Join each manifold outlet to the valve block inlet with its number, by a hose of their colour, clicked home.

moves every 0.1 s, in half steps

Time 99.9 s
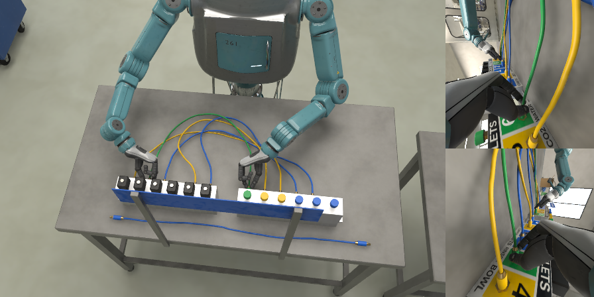C563 R424848390502565424600500502002t519536624i516559626m507545562e406818493 L513850386493567426599499489000t516463624i518445625m507457571e589826468

L499496487m500500497
L501496482t501483494i502517493m500500497
L502496478m500500497
L502496478m500500497
L502496480m500500497
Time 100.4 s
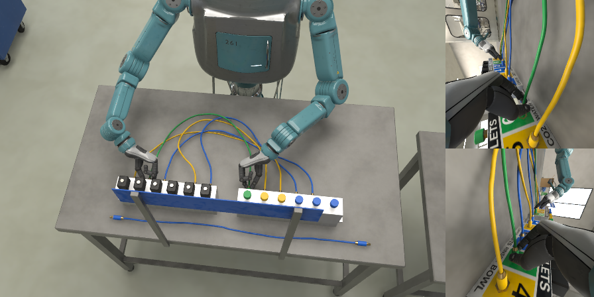C563 R424848390502564424600500502002t519536624i516559626m507545562e407818493 L513849385492568427599499489000t519463624i521445626m507457566e588825467

hold
Li498517493m500499498
hold
L501494482
L500492479
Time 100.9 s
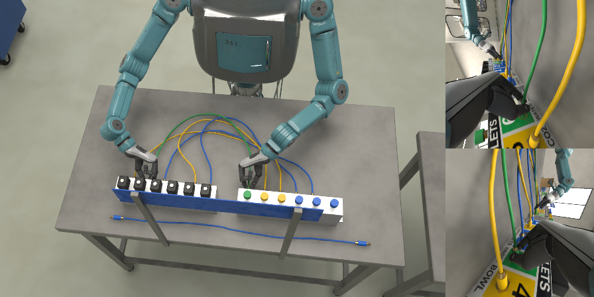C563 R424848390502564424600500502002t519536624i516559626m507545562e407818493 L512849385492568427599499489000t519462624i519444626m507456564e588824467

L501490475
L503490470
L504492466496498501500
L506492464
L506492464
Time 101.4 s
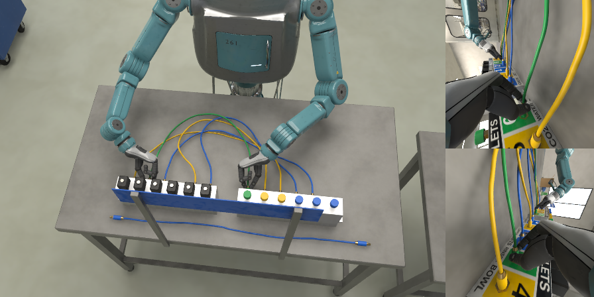C563 R424848390502564423600500502002t519536624i516559626m507545562e407818492 L512849385492568427599499489000t520462624i519444626m507456564e587824466

L506492464
hold
hold
L509490463
L510490463
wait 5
L511490462
L512488460
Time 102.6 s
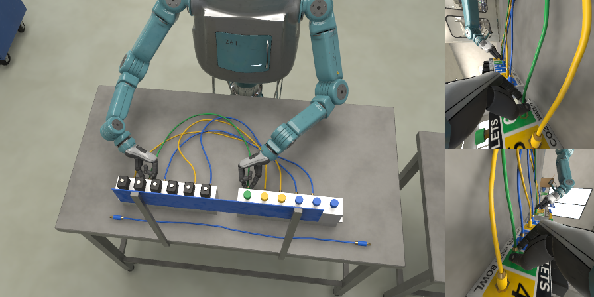C563 R424848390502564423600500502002t519536624i516559626m507545562e407818492 L512849385492569428599500488000t521462624i519444626m507456564e588823465

hold
L512490458
hold
L511490455
hold
hold
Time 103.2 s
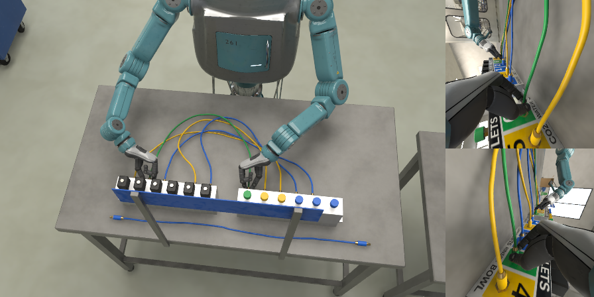C563 R424848390502564423600500502002t519536624i516559626m507545562e407818492 L513849384492569428599499488000t521462624i520444626m507456564e587823465

hold
L509488463
L507488467
R501500498 L504494485
R499500502 L501500502
R501500502 L500502508
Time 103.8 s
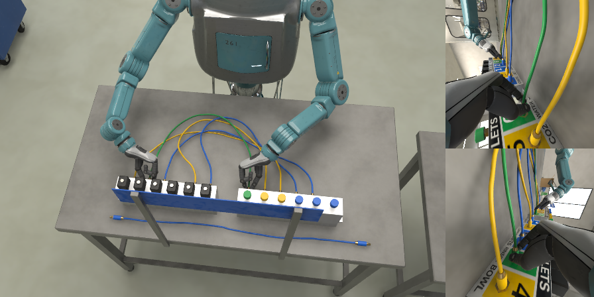C563 R424848390502564424600500502002t519536624i516559626m507545562e406818493 L513849384492567426599499489000t519462624i519444626m507456564e588824466

R501500504 L500500506
hold
hold
Rt501525489i505474488 L499496504m500499499
Rt500509497i501491497 Lt500491497i500512495m500500502
Rt500499500i500501500 Lt499503499i498499498m500500506
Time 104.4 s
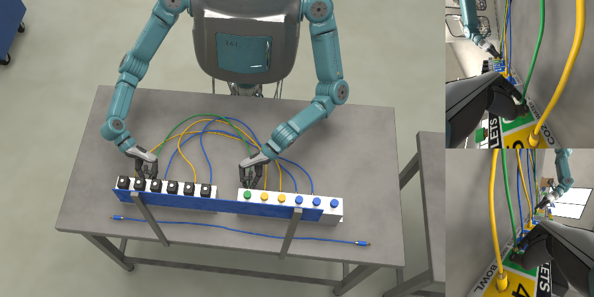C563 R424848390502564423600500502002t519535624i516560626m507545562e406818494 L513849385493567426599499490000t516462624i518445626m507455564e588825467

Rt500499500i500501500 Lt499510500i498489499m500502509
Rt500499500i500501500 Lt499511501i498488500m500501507
Rt500499500i500501500 Lt499509501i498489501m500500505
Rt500495500i500505500m500500502 Lt500504500i499496500
Rt498492500i499506499
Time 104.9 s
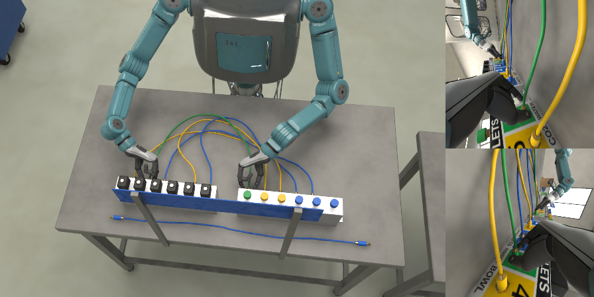C563 R424848390502564424600500502007t518532624i515562626m507545562e406818494 L513849385493566426599500490015t515474625i515432625m507456573e588825467

Rt498494500i500505499m500499507
Rt498498500i500502500m500499504
R500496500499502498500t498500500m500499507 L502496499499498502500
R499480502498506491500m499500505 L506480500498494508500
R496458505497510482500m499500505 L511460499496490515500e506510514
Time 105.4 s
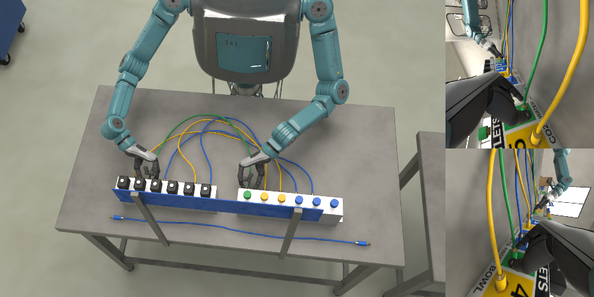C563 R424847390502564423600497500015t515526624i515568626m507543571e406818495 L513847385493566425600502492015t515474624i515432625m507456574e589825468

R496440507495514474500 L517442499494488521500e509512519
R496434507494516469500 L520434497493484525500
R494440507497518468500 L524436496492480527500
R494452507499522468500 L530446496495478526500
R494462505500524471500 L537458494496476522500
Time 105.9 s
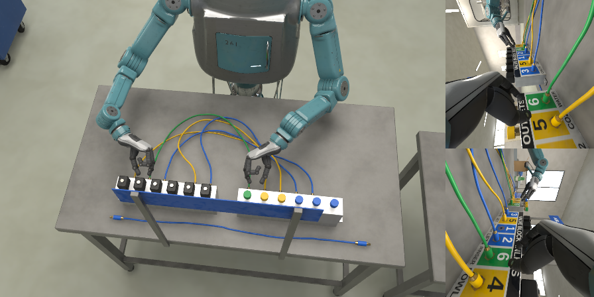C563 R423831392506560420594471485015t515526624i515568626m506543574e404820501 L519831384491560420597524507015t515474624i515432625m507456574e591829474

R494472505501526473500 L541468493496474520500
R493480504503528474500 L546478492498474520500
R493484504505528476500 L548484491499472518500
R493488502507528477500 L553490490499472516500
R493490502507528477500 L555494489499472516500
